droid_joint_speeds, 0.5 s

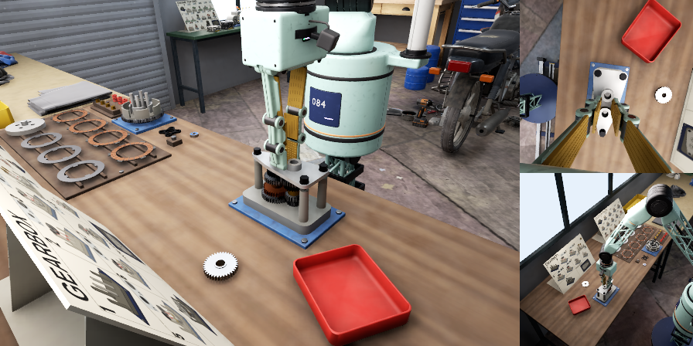R joints -23 35 118 0 27 -67, 643 264 953, 0 0 -100, 100 0 0, 23. Torso joints 159. Base. Camera 1080 636 1245, -61 -61 -50, -69 72 -3

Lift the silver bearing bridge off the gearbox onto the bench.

[0.00, -0.01, 0.00, 0.00, 0.02, 0.00, 1.00, 0.000, 0.000, 0.000, 0.000]
